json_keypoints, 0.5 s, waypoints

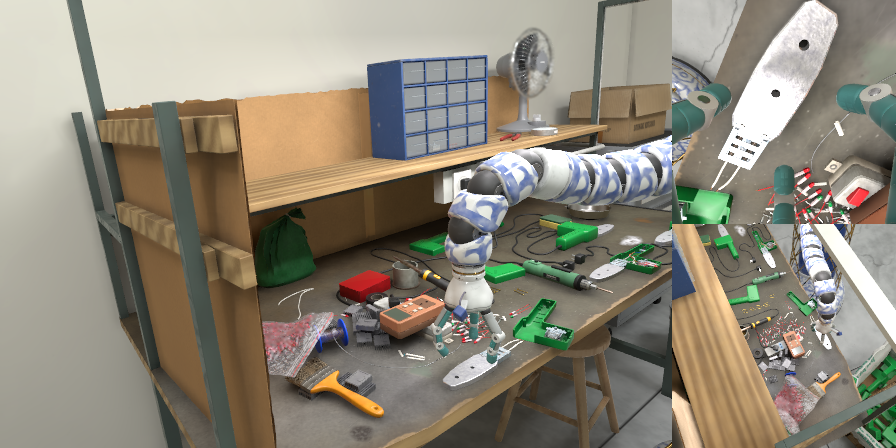R 718 233 51, 0 0 -100, 71 -70 0, 84, tips 0 -50 147, 43 25 146, -43 25 147. Camera 796 1071 555, 19 -94 -27, -98 -17 -9
{"arm": {"points": [718.5, 233.3, 171.4, 681.1, 269.9, 51.5, 755.0, 196.7, 51.3], "thumb": [0.0, -50.3, 146.6], "index": [43.1, 25.1, 146.3], "middle": [-43.1, 25.2, 146.7]}}

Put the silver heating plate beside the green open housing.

{"arm": {"points": [719.2, 235.3, 135.5, 681.6, 271.1, 15.4, 756.8, 198.9, 15.6], "thumb": [0.0, -50.5, 146.6], "index": [43.1, 25.4, 146.3], "middle": [-43.2, 25.1, 146.7]}}
